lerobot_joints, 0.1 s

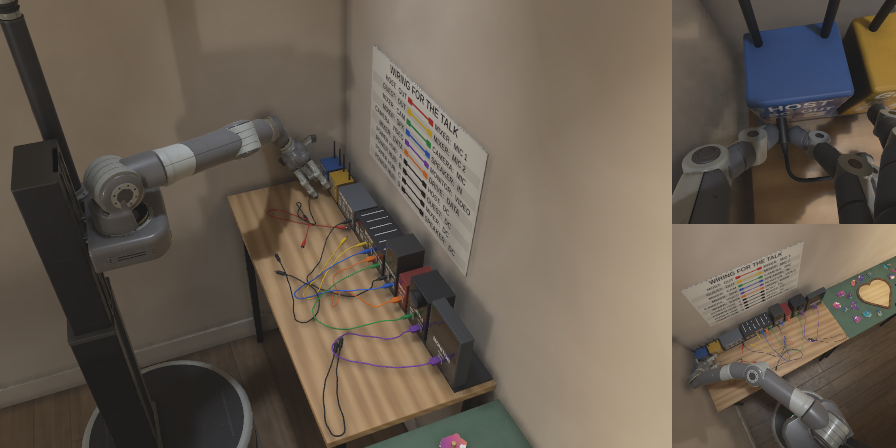R joints -19 93 56 53 86 -65 28, 738 466 46, 58 -2 -81, -15 -99 -8, 8, tips 0 -17 176, 30 95 176, 0 14 178, -30 95 176. Torso joints 924. Base. Camera 156 -1349 1382, 26 72 -64, 94 -35 -1
{"j1.pos": -19.2, "j2.pos": 92.8, "j3.pos": 55.8, "j4.pos": 53.3, "j5.pos": 86.2, "j6.pos": -65.2, "j7.pos": 28.2, "grip.pos": 5, "thumb_x.pos": 0.0, "thumb_y.pos": -17.4, "thumb_z.pos": 176.1, "index_x.pos": 30.3, "index_y.pos": 95.1, "index_z.pos": 175.9, "middle_x.pos": 0.0, "middle_y.pos": 14.2, "middle_z.pos": 178.2, "ring_x.pos": -30.3, "ring_y.pos": 94.9, "ring_z.pos": 176.2, "t1.pos": 923.6, "forward.pos": 0.0, "left.pos": 0.0, "turn_left.pos": 0.0}

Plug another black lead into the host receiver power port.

{"j1.pos": -19.3, "j2.pos": 92.9, "j3.pos": 55.8, "j4.pos": 53.1, "j5.pos": 86.3, "j6.pos": -65.2, "j7.pos": 28.1, "grip.pos": 9, "thumb_x.pos": 0.0, "thumb_y.pos": -20.9, "thumb_z.pos": 175.1, "index_x.pos": 30.3, "index_y.pos": 95.0, "index_z.pos": 176.0, "middle_x.pos": 0.0, "middle_y.pos": 17.1, "middle_z.pos": 177.2, "ring_x.pos": -30.3, "ring_y.pos": 94.9, "ring_z.pos": 176.1, "t1.pos": 923.6, "forward.pos": -0.2, "left.pos": 0.0, "turn_left.pos": 0.0}
